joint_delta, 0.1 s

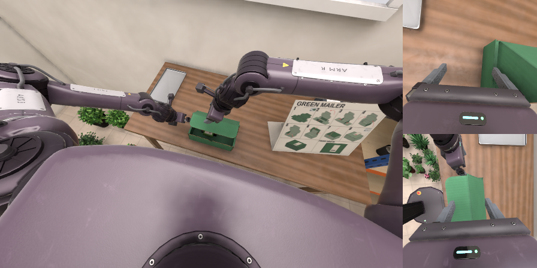R joints 94 19 -101 110 -60 -12 89, 426 74 1076, 21 34 -92, 98 -5 21, 72. L joints 72 65 -115 110 -22 -27 119, 457 234 899, 44 -17 -88, -2 -98 18, 110. Torso joints 870. Base. Camera 112 19 1558, 40 12 -91, 28 -96 0

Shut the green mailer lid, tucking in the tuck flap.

R505487499489502509489500 L499488499496490483506500 T499 B500500500
